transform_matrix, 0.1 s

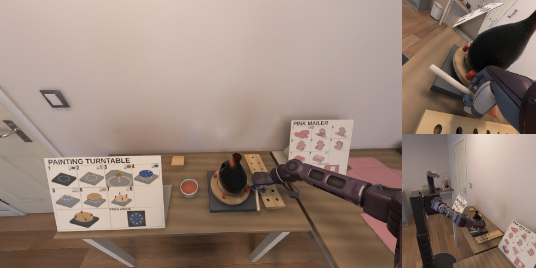R 460 -257 57, 1 6 -100, 29 95 6, 2, tips 14 27 90, 16 46 91, 5 38 52, -9 36 47, -18 35 42. Base. Camera 139 -5 644, 78 -2 -62, -3 -100 0
matrix: -0.956 0.294 0.015 0.460 0.294 0.954 0.060 -0.257 0.004 0.062 -0.998 0.057; gripper: 0.002; thumb: 0.014 0.027 0.090; index: 0.016 0.046 0.091; middle: 0.005 0.038 0.052; ring: -0.009 0.036 0.047; little: -0.018 0.035 0.042
base: 0.000 0.000 0.000

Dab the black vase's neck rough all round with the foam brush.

matrix: -0.881 0.473 0.030 0.430 0.474 0.879 0.051 -0.240 -0.002 0.059 -0.998 0.058; gripper: 0.000; thumb: 0.015 0.032 0.088; index: 0.016 0.041 0.089; ring: -0.009 0.035 0.047
